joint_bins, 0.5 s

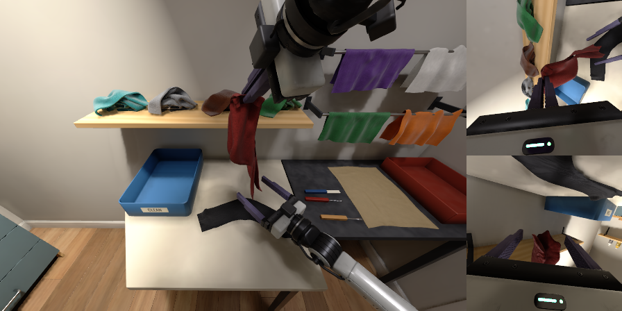R joints 4 36 -35 109 -163 0 -166, 525 -71 144, 78 63 0, -63 78 -1, 112. L joints 135 -5 -96 82 -94 99 10, 505 -35 474, 73 25 -64, -60 -21 -77, 5. Torso joints 394. Base. Head 0 38. Camera 157 0 576, 79 0 -61, 0 -100 0

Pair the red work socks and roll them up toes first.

128 128 128 128 128 128 128 223 127 128 127 129 128 127 129 5 128 128 128 128 128 128
